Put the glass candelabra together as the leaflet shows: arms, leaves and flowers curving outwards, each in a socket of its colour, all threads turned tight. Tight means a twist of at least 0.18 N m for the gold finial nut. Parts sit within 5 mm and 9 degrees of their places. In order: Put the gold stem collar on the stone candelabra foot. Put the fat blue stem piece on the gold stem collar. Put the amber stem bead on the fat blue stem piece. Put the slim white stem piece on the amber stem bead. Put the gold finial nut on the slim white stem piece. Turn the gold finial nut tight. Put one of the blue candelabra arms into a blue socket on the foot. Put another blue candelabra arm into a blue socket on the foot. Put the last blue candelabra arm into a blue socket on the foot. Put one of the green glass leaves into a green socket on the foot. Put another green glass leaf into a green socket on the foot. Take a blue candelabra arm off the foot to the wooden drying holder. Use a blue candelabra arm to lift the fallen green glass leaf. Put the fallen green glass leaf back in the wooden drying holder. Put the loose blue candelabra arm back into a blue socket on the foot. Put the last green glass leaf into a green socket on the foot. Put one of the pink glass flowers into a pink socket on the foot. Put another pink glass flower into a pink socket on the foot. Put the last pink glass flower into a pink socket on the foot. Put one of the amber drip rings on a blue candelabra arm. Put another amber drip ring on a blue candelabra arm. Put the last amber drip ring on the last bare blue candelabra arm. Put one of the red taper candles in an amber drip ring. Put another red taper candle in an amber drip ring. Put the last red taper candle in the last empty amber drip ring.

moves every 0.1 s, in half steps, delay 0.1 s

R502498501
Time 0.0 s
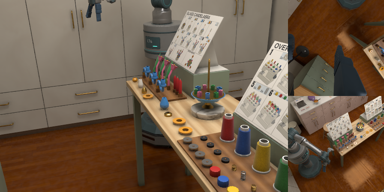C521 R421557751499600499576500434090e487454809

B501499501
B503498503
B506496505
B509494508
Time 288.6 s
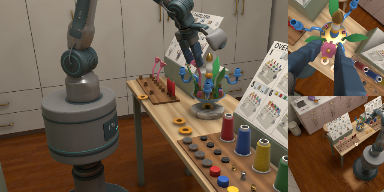C521 R553582541534590526559501419037e453481557

R498520501
R498522501
R498520501
hold
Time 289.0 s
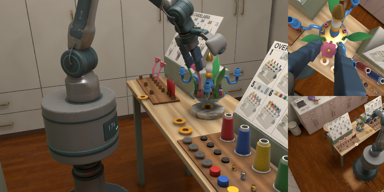C521 R553587541534590526559501419037e455482557

R498502501
hold
hold
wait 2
R500498500
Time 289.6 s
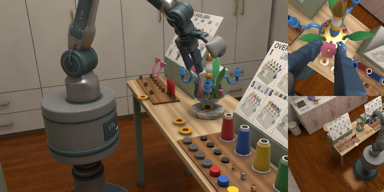C521 R553588541534590526559501419037e455482556

hold
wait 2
R499500502500500500510
R499500502500500500509
hold
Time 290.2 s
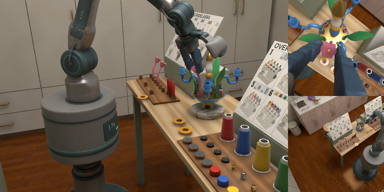C521 R554588541534590527559502419040e456482556

hold
R498496501
hold
R499492498
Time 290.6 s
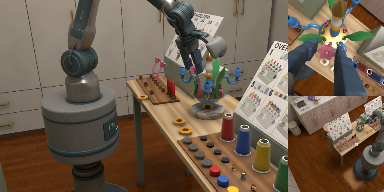C521 R554588541534590527559502419046e456482556

R501482498
R500466500498498501500
R496448507498494501500
R489442532497478503500
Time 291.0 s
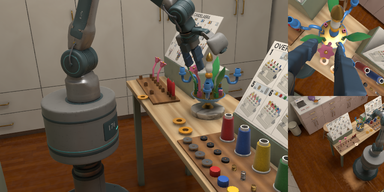C521 R554582541533591526561501421046e454481557

R476450567493454506500
R464468598490432509500
R456484617488420510500
R456498621488416508500
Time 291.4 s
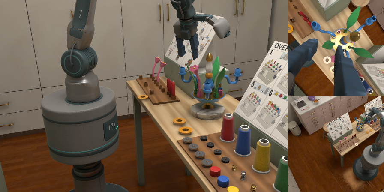C521 R548575558516594530588501452046e452480562

R456510623487416504500
R456518623488418501514
R458522620489422499500
R460524620489422497500
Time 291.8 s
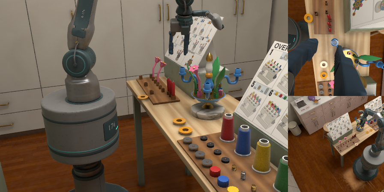C521 R540578583498597524600500507054e452480569

R461526619490422495500
R464528621492424494500
R465528618494424493500
R468526620496424493500
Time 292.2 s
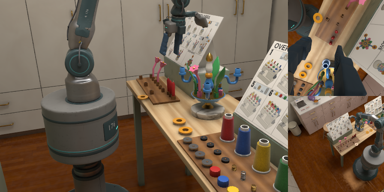C521 R533583604492599515585499552060e453481575

R470522621496424493500
R473520622498424492500
R475520622498422492500
R475524622498422492500
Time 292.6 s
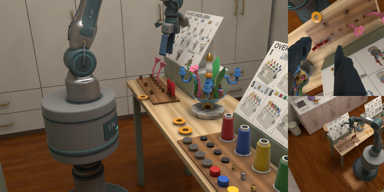C521 R527589632492600505540499592060e457484588

R475530622499420490500
R476534611502424491500
R480536595502434491500
R484534573502448493500
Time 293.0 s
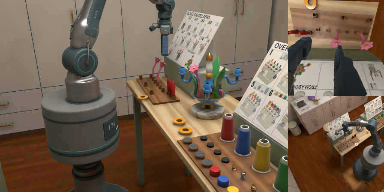C521 R523595653496600500493500600060e459487597

R488528551503464495500
R491516527501478498500
R495506512
hold
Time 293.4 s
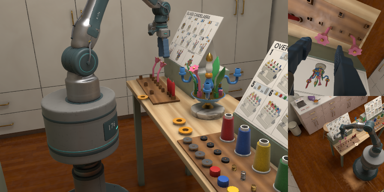C521 R521600662500600499469501595060e461490605

hold
hold
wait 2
R497496497
hold
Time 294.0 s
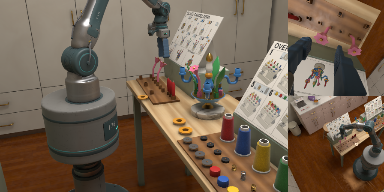C521 R521600662500600500470500595060e461490605

hold
hold
R498498484502504499500
R499498469502510499500
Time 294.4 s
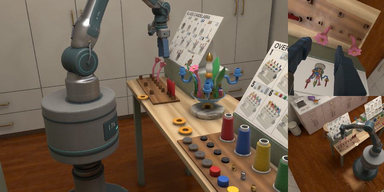C521 R521600661500600500471500596060e461490604

R500498463499512498500
R499496469499510498500
R497498482
hold
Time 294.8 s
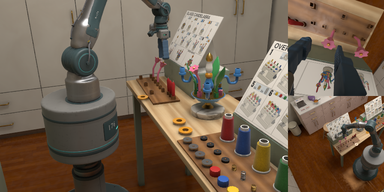C521 R522600656500600500477500597060e460488601

R498498499
hold
hold
R496510501500500500494
R497524503
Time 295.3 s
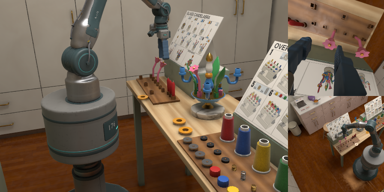C521 R522601655500600500477500597059e460488601

R497534503
R498532501498500501500
R497524497
R498518494500500500500
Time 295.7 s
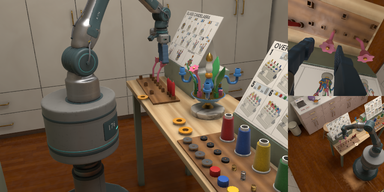C521 R522608656500600499477501597054e462490604

hold
R499502496502500499476
hold
R498498499500500500500
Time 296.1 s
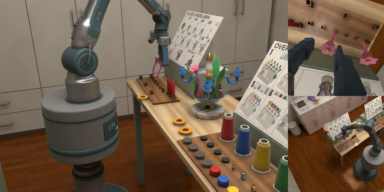C521 R522609655500600500477500597046e463490604

hold
hold
hold
hold
R494496502499500496490
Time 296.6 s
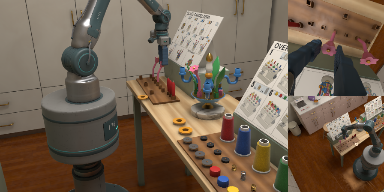C521 R522609655500600499477501597038e463490604

R493494504496500495500
R491490505494500493500
R492484502496500495500
R496470501
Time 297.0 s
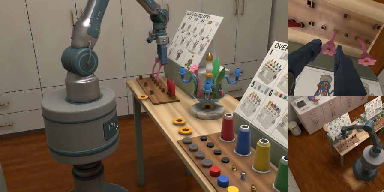C521 R521608656504600496477505597037e461490604

R498454499
R504448491500496500500
R512450478500490500500
R529460450499474498500
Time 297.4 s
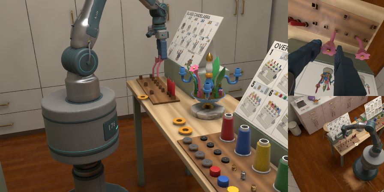C521 R521600655504600496475505597037e459488602

R546468422498458499500
R557472400498448499500
R559470394499444498500
R556468392499442498500
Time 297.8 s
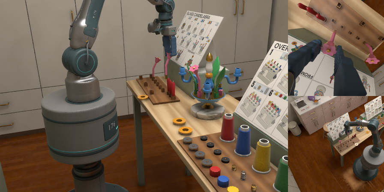C521 R531594639506600497448505585037e458485594

R554466391498442499500
R551464389496442499500
R551462388496444501500
R549460388496444501500
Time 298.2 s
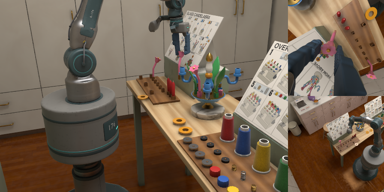C521 R544586614507600500415506553037e458483583

R549462388496444499500
R547466387496444499500
R547470387496446499500
R541480397498450501500
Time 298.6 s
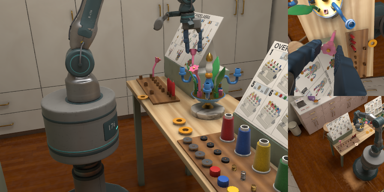C521 R554580591507600501402507516037e461483576

R535490411499456502500
R522500433499468502500
R515502456501478502500
R504500478500488500500
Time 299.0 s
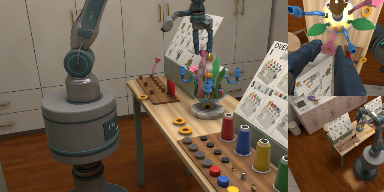C521 R559579578505600503400505493037e465485572

R500498492
hold
hold
hold
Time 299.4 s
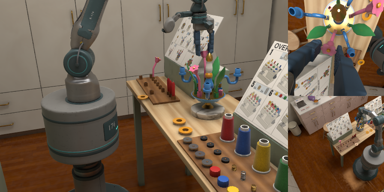C521 R559579576505600503401505490037e466485571

R499506502
R497514505502500499500
R497516505
R498514501
R498516499
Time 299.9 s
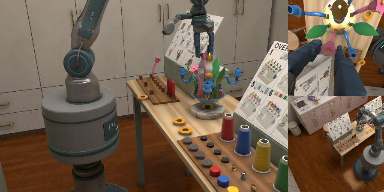C521 R560582577505600503401505490037e467486571

R498520499
R498522499
R498520499
hold
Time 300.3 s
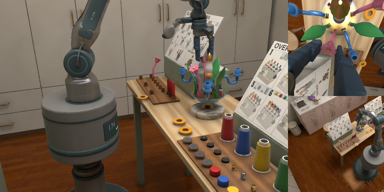C521 R560587577505600504401505490037e469486571

hold
hold
R498498499500500500510
R498498499500500500509
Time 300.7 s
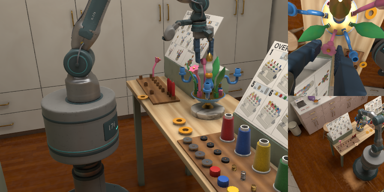C521 R560588577505600504401505490039e469487571

hold
hold
R496492499
R494482500
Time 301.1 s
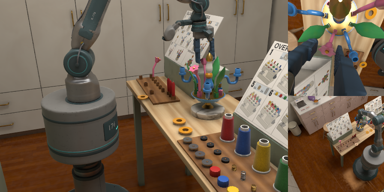C521 R560588577505600503401505490046e469487571

R492468502500502500500
R490454507500504500500
R483458528500512500500
R471478558500522500500
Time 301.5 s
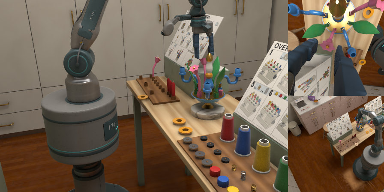C521 R558581579505600503400505493046e465485572

R458502587498532501500
R451516604498540501500
R449522611500542500500
R447524613501544502500
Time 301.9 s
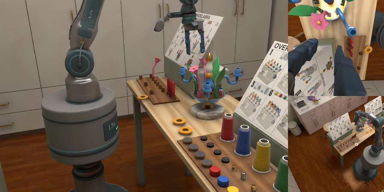C521 R549583599505600501402505519046e460483578

R448522615501544502513
R450520614501546502500
R450518616503546503500
R450516616503546503500
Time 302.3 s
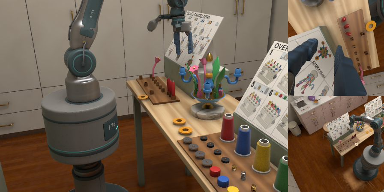C521 R539588623504600499413504549059e459484586

R451512618503546503500
R453510620502546501500
R453510620503546503500
R455510619503546503500
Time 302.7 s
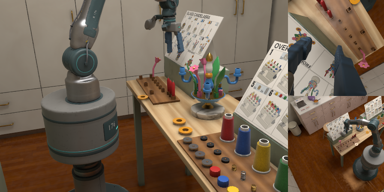C521 R530590647502600498433503575059e459486596

R455514619503548503500
R455520619502548501500
R454526609502544501500
R458528593504538499500
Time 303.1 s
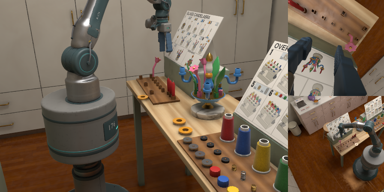C521 R521595671500600498461501592059e461492608

R468528570504530499500
R478522548502522499500
R487516527502512499500
hold
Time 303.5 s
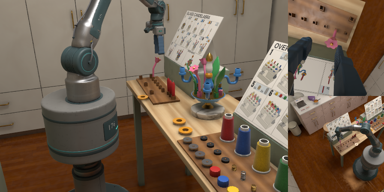C521 R516600682500600499477501597059e462495615

hold
hold
hold
R496512501500500500494
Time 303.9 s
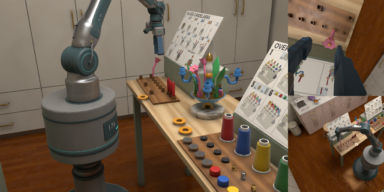C521 R516600682500600500477500597059e461495615

R494526502
R494532502
R496528499
R496522495
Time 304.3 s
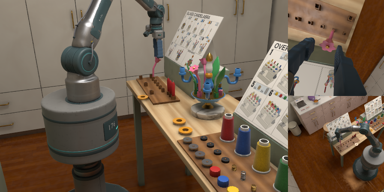C521 R516606682500600500477500597053e463497617

R498518492
R498510494
R499502496501500502476
hold
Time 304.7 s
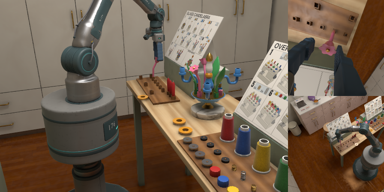C521 R516609682500600500477500597053e463497617

hold
hold
hold
hold
